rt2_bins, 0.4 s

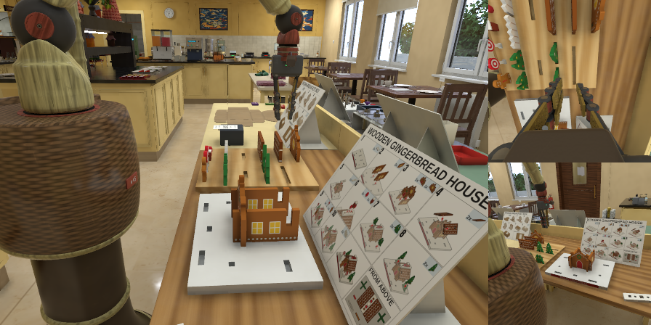R 595 303 237, 0 -2 -100, 98 18 -1, 27. Base. Camera 594 -718 445, -12 93 -35, 99 13 1

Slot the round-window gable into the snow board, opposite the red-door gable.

0 146 204 130 130 128 128 202 128 128 128
